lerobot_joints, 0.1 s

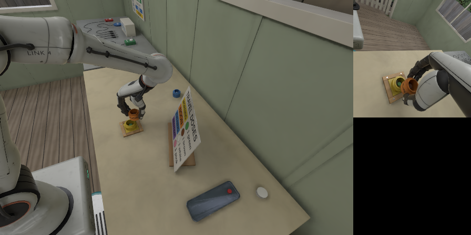R joints -20 17 105 9 90 -151, 438 264 87, 0 0 -100, -64 77 0, 45, tips 22 33 176, 33 98 178, 9 99 178, -14 61 79, -31 59 72. Torso joints 473. Base. Camera 368 -295 625, 32 61 -72, 90 -44 4
{"j1.pos": -20.1, "j2.pos": 16.6, "j3.pos": 105.0, "j4.pos": 9.1, "j5.pos": 90.0, "j6.pos": -151.0, "grip.pos": 33, "thumb_x.pos": 21.7, "thumb_y.pos": 32.8, "thumb_z.pos": 176.3, "index_x.pos": 33.4, "index_y.pos": 98.2, "index_z.pos": 178.1, "middle_x.pos": 9.1, "middle_y.pos": 99.0, "middle_z.pos": 177.9, "ring_x.pos": -14.0, "ring_y.pos": 61.5, "ring_z.pos": 79.4, "little_x.pos": -31.3, "little_y.pos": 59.2, "little_z.pos": 72.2, "t1.pos": 472.7, "forward.pos": 0.0, "left.pos": 0.0, "turn_left.pos": 0.0}

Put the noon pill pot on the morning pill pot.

{"j1.pos": -20.3, "j2.pos": 15.8, "j3.pos": 106.9, "j4.pos": 9.9, "j5.pos": 88.8, "j6.pos": -150.9, "grip.pos": 22, "thumb_x.pos": 22.3, "thumb_y.pos": 45.0, "thumb_z.pos": 174.0, "index_x.pos": 32.4, "index_y.pos": 91.6, "index_z.pos": 176.9, "middle_x.pos": 9.0, "middle_y.pos": 92.8, "middle_z.pos": 176.0, "ring_x.pos": -14.2, "ring_y.pos": 61.9, "ring_z.pos": 79.0, "little_x.pos": -30.8, "little_y.pos": 59.2, "little_z.pos": 72.3, "t1.pos": 472.7, "forward.pos": -0.1, "left.pos": -0.1, "turn_left.pos": 0.0}
